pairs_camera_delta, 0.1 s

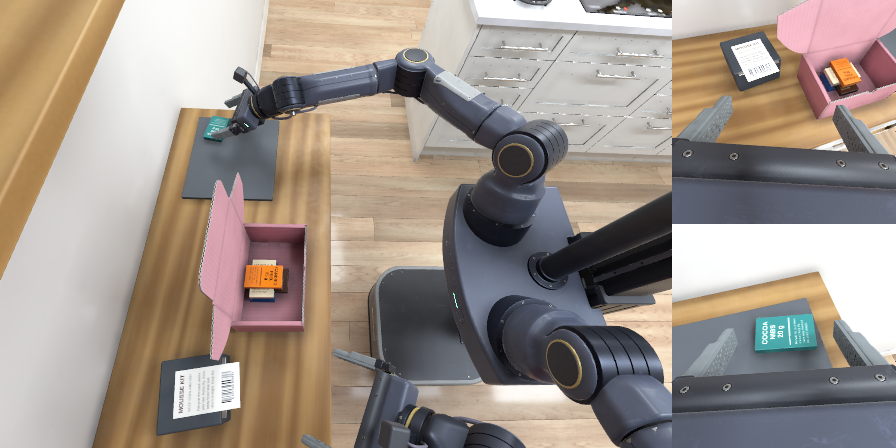R -304 -284 885, -86 10 50, 16 -89 44, 105. L -12 254 482, -80 -4 60, 37 -83 43, 110. Base. Camera 1614, 7 -43 -90

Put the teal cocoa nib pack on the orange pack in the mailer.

R: position x=-24 y=+5 z=+17 rotation rx=-0.1 ry=-0.4 rz=+0.2 | L: position x=+0 y=+0 z=+0 rotation rx=+0.0 ry=+0.0 rz=+0.0 | base forward=+0 left=+0 turn_left=+0.0
